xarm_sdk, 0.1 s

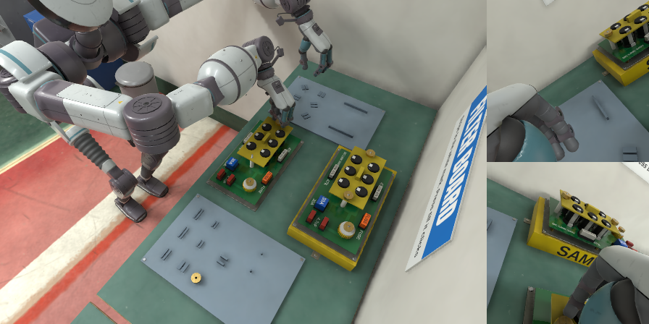R 724 258 894, 3 -3 -100, 93 -37 4, 12, tips 21 36 154, 23 81 155, 9 55 93. L 726 486 976, 1 -1 -100, -100 0 -1, 29, tips 22 -33 153, 34 -82 155, 9 -83 154. Base. Camera 1031 -477 1721, -31 50 -81, 84 54 2
right.set_servo_cartesian([723.6, 258.1, 893.6, 177.9, 0.8, 68.2])
right.set_gripper_position(85)
right.move_thumb(21.4, 35.5, 153.7)
right.move_index(23.0, 81.1, 154.9)
right.move_middle(8.7, 54.6, 92.9)
left.set_servo_cartesian([725.5, 486.1, 975.8, -179.3, -0.4, -89.9])
left.set_gripper_position(207)
left.move_thumb(21.8, -33.1, 152.8)
left.move_index(33.9, -82.2, 154.8)
left.move_middle(9.4, -82.7, 154.2)
base.move(0.0, 0.0, 0.0)

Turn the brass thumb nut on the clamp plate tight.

right.set_servo_cartesian([724.3, 258.5, 891.9, 178.0, 0.7, 60.9])
right.set_gripper_position(0)
right.move_thumb(23.3, 56.8, 146.6)
right.move_index(26.0, 61.3, 148.3)
right.move_middle(8.7, 54.1, 89.4)
left.set_servo_cartesian([726.0, 486.4, 975.4, -179.4, -0.4, -89.9])
left.set_gripper_position(209)
left.move_thumb(21.9, -33.2, 153.2)
left.move_index(33.9, -82.3, 154.8)
left.move_middle(9.3, -82.3, 154.2)
